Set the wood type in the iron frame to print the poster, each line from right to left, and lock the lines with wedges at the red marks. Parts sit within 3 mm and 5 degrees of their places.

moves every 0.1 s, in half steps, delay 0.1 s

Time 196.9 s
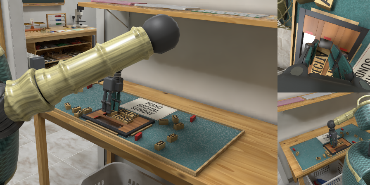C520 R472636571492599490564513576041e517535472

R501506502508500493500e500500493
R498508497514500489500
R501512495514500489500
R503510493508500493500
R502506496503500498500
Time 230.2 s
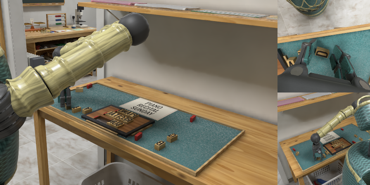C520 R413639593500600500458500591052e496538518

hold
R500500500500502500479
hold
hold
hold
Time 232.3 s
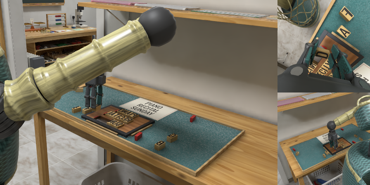C520 R453627565496600492540509591041e514529472

R562518456496536500500e518514436
R538518475496522500500
R517510490497510499500
R505504497
R500500500
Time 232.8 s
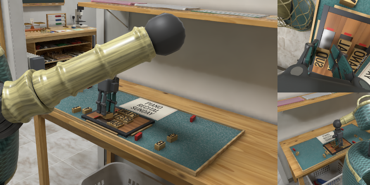C520 R469631554492599491564512576041e518533456

hold
R498502501
R498512501
R498524501499498498500
R498526501
R498520501
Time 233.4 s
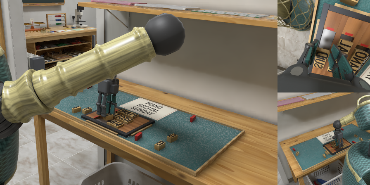C520 R469634554492599490564512576041e518533458

R502510503502500499500
R503504505503500498500
R501504502508500493500e500500493
R499508498513500487500
R501512495513500490500
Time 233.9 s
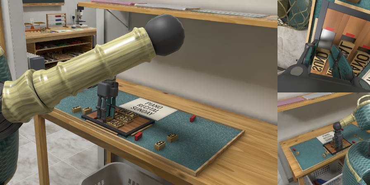C520 R468637555495600492564509576041e519534459

R503512493509500495500
R502508496505500497500
hold
hold
R500502500500500500510
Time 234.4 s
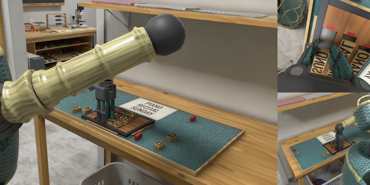C520 R469639553501600500564499576041e519533456

R500502500500500500507
hold
hold
R498496501
R500482500
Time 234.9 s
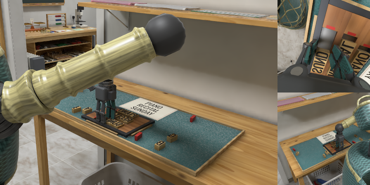C520 R469640553501600500564500576048e519533456

R500466500499500498504
R496456505499508498500e491480493
R492456510499520498500e488478503
R488470514495538496500e481468523
R484482519492556495500e473462544
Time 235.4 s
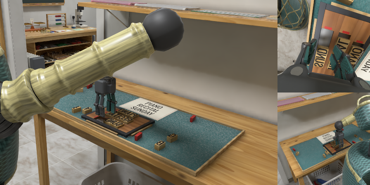C520 R468631554502600499570499572052e516529455

R478492525492568495500e468460556
R477498528491572496500e467464562
R479498527491574496500e468468559
R479500527489576497500e470474555
R479500527490576499500e471478550
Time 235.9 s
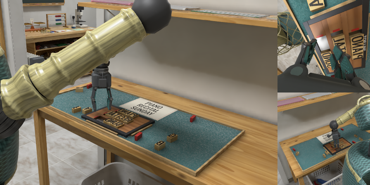C520 R463629561502600490598500518052e508519469

R477500528491576501500e475482543
R479500527492576502500e477484535
R480500526490574503500e481488530
R480498526491574505500e483490522
R479500527492576507500e486490515
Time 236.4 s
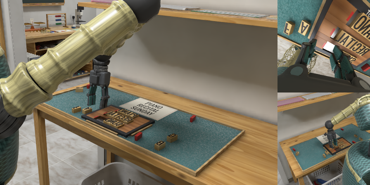C520 R457629568490598483586500449052e501514480

R479500524495576508500e489490509
R479500524495576508500e490488503
R478500522496574509500e489486497
R478500522498574508500e489484493
R480500521499576510500
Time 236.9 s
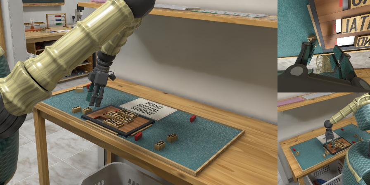C520 R452629574474596489538500408052e498510483

R478500522502576511500
R477500521503576510500e472464491
R477498521502574508500e464460494
R478498518505570509500
R480500517506562506500
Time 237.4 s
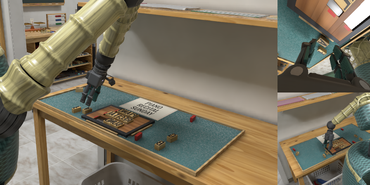C520 R445629581465593514462500407052e491502481

R486504511505546504500
R491506508502528503500
R498504504501512502500
hold
hold
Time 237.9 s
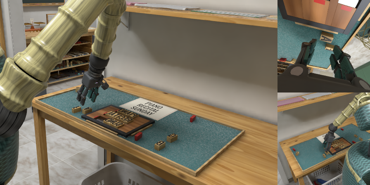C520 R442630584469591529431500428052e481494483

hold
R496514500
R494526501
R494528501
R498524501
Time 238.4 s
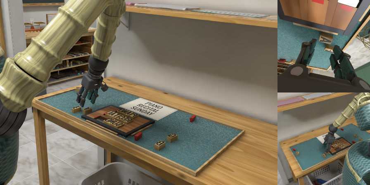C520 R441633584469591529431500427052e481495486

R499520498
R500516500
R500510500
hold
hold
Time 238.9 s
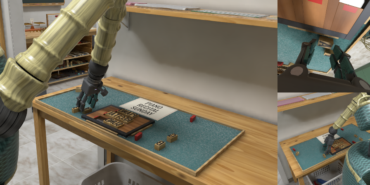C520 R441638584469591529431500427052e481497489

R498498501502498499479
hold
R500500500500500500500
hold
hold
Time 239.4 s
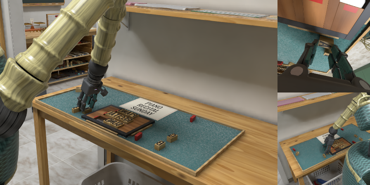C520 R441638584469591529432500427041e481497489

hold
R500478500e502494485
R500458500e500486469
R502450499500494500500
R502454496500486500500
R507466491500470500500
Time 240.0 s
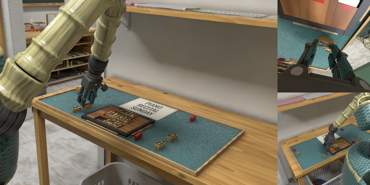C520 R441631583469591529433501426041e482495484

R509476483500452500500
R514490477501436502500e579566469
R517498474503426501500e582576477
R519502473503424501500e570574488
R518500471502424499500e553564499
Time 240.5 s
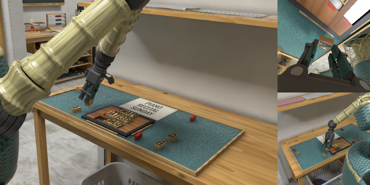C520 R444625579460591513475502403041e497506475

R519500473502422499500
R521502473501422502500
R521502473501422502500e524544516
R521500473501422502500e519538519
R521500473501424502500e512528521
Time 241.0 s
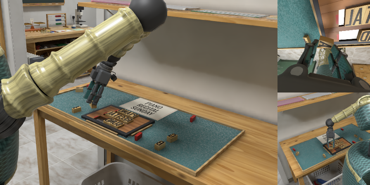C520 R450625571460591485545505411041e508521477

R522500475501424502500e506522522
R522502475501422502500e503518521
R523500477501422502500e501514521
R524500478499424503500e501512518
R524500478499422503500e499508514
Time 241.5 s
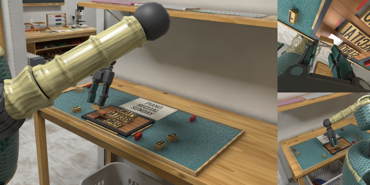C520 R457625564478591464593508463041e510527481

R523500479499422503500e500506512
R521500480499422503500e500504507
R522502482499424503500e501502502
R522502482499424503500e502504496
R520506483498428501500e507506491
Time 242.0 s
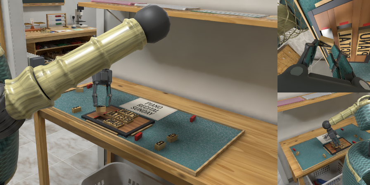C520 R464625558505590457594511534041e511529483

R517512485498436501500e507508491
R513516490498454501500e506506494
R509516495498472501500e504508500
R502510499500488500500
R500504500500496500500
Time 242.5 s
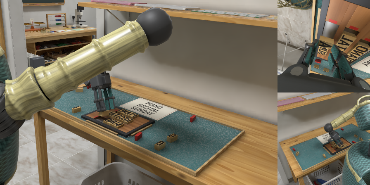C520 R468628555525590464565512575041e512531481

hold
hold
R499512498
R499524498
R499526498
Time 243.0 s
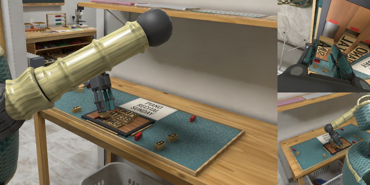C520 R468629555525590464564512576041e513532481

R500520500
R502512503
R504504507502500499500
R501504502509500495500e503500493
R498508497516500488500e502494487
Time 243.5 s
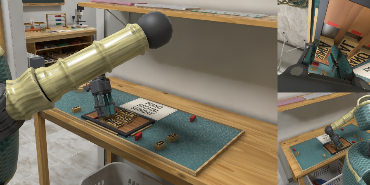C520 R469635555525590464564513576041e513534483

R500512493514500489500e499496491
R502512492509500492500e500498493
R501508495
hold
hold
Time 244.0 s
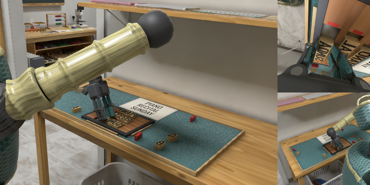C520 R469637553532591473564500577041e513533481

R500500500499500498510
R500500500500500500506
hold
hold
R500490500
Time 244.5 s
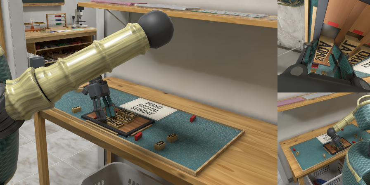C520 R469637553532591473564500577047e513533481

R500474500
R495464508500496500505
R488464519500488500500e492486502
R477474544502472503500e491496520
R465488570504452507500e489504539
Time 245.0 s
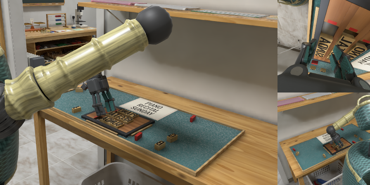C520 R468631555533591475561500579052e512529480

R454496591504436511500e487512552
R448500604504428514500e489520556
R445502610504424514500e490528557
R444500613502424515500e490532557
R444500613500424516500e490536557
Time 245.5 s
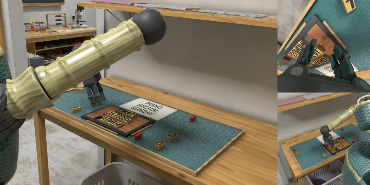C520 R456629579532595497507501600052e508533494

R446500612499422514500e488538558
R447502613497422514500e485544565
R445500615495422515500e479550571
R444500617494422513500e472552575
R446502616493424511500e461554584
